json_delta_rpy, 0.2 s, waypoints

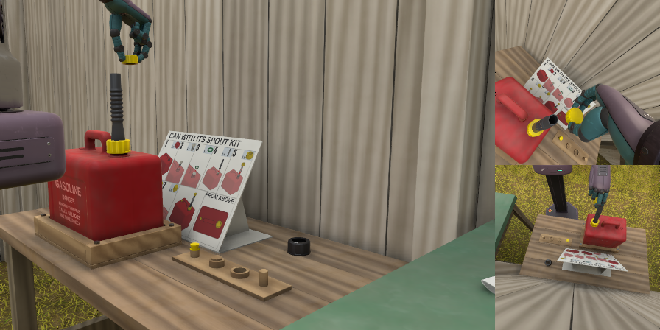R 562 293 471, 0 0 -100, 100 -1 0, 27, tips 15 25 124, 23 67 125, 5 67 125, -10 43 56, -22 42 51. Base. Camera -177 -590 390, 80 58 -16, 59 -81 0

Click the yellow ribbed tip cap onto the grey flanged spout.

{"arm": {"position": {"x": -2.4, "y": 6.0, "z": 2.2}, "rotation": {"roll": 0.1, "pitch": 0.1, "yaw": 0.1}, "grip": 0.12, "thumb": {"thumb_x": 3.7, "thumb_y": 38.1, "thumb_z": -16.0}, "index": {"index_x": -2.0, "index_y": -21.3, "index_z": -8.0}, "middle": {"middle_x": 0.2, "middle_y": -17.9, "middle_z": -8.0}, "ring": {"ring_x": -0.1, "ring_y": -0.6, "ring_z": 0.6}, "little": {"little_x": 0.4, "little_y": 0.0, "little_z": 0.0}}, "base": {"forward": 0.1, "left": 0.1, "turn_left": 0.0}}
